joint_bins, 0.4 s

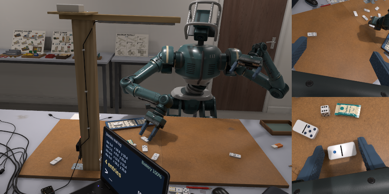R joints 53 48 -68 104 -154 95 97, 524 -324 25, 43 -47 -77, -73 -68 1, 59. L joints 49 48 -3 142 -96 95 29, 370 167 334, 62 -57 -55, -66 -75 4, 110. Torso joints 305. Base. Camera 1583 -302 646, -93 -2 -36, -4 100 3

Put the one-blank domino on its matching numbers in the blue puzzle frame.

127 128 127 127 127 126 129 136 128 128 128 128 128 128 128 255 128 128 128 128
